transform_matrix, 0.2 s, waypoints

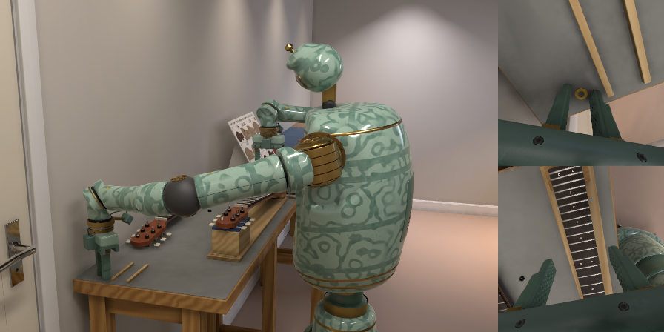R 339 -470 162, 0 0 -100, -100 1 0, 70. L 620 261 13, 0 1 -100, -79 62 0, 25. Base. Camera -90 1447 606, 25 -94 -22, -97 -26 1
right matrix: -0.013 -1.000 -0.003 0.339 -1.000 0.013 -0.002 -0.470 0.002 0.003 -1.000 0.162; gripper: 0.070
left matrix: -0.615 -0.788 -0.001 0.620 -0.788 0.615 0.005 0.261 -0.004 0.004 -1.000 0.013; gripper: 0.025
base: 0.000 0.000 0.000

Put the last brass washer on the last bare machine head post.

right matrix: -0.013 -1.000 -0.006 0.340 -1.000 0.013 0.014 -0.470 -0.014 0.006 -1.000 0.162
left matrix: -0.614 -0.790 0.002 0.620 -0.790 0.614 0.004 0.261 -0.004 0.001 -1.000 0.011
